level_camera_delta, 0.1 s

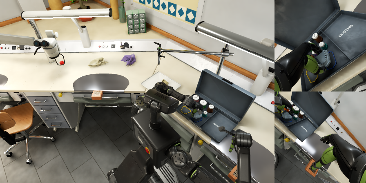R 496 989 526, -1 100 0, 63 0 78, 96, tips 15 -12 123, 21 106 124, 4 106 125, -13 107 122, -28 104 102. L 391 1177 882, -1 100 0, -86 -1 -51, 55, tips 14 -12 124, 24 -82 125, 6 -80 125, -10 -43 55, -22 -42 50. Base. Camera 1235, -4 71 70, 100 6 0

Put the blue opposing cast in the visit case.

R500500500 L504511494500500500485t501482498i499511499m500507499r500500500l501500500 B500500500
